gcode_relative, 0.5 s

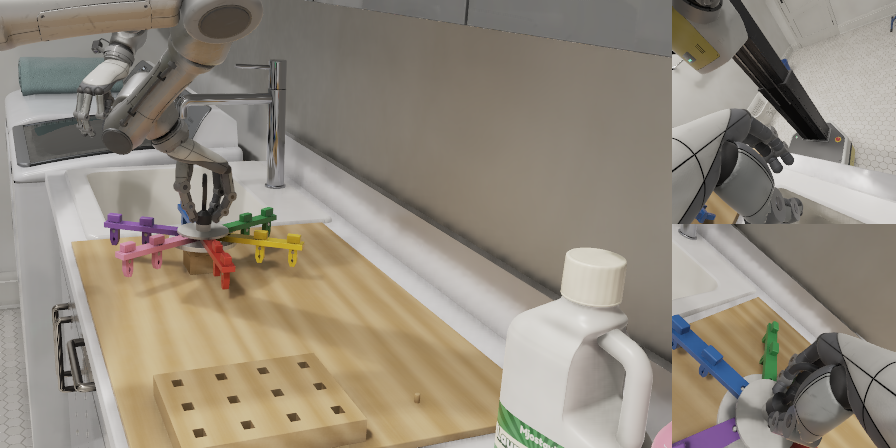R 546 31 115, 0 1 -100, 99 11 0, 19, tips 16 34 134, 25 69 135, 6 70 135, -11 64 132. L 444 487 185, 0 0 -100, 73 69 0, 38, tips 14 -23 134, 26 -77 136, 7 -77 136, -11 -43 71. Base. Camera 146 -1330 541, 42 86 -30, 90 -42 4

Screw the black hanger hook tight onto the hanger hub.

T1 G91 G1 X-0.2 Y-0.9 Z0.0 A0.0 B0.0 C-45.9 S4.4
